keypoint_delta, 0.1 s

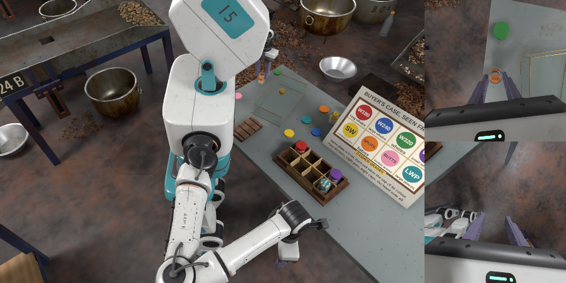R 171 931 303, 0 100 0, -6 0 -100, 57. L 233 1054 1290, 0 100 0, 81 0 -58, 41. Base. Camera 1109, -3 78 62, 100 3 0

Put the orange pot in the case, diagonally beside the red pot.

L500489500495500503505500497 B500500500
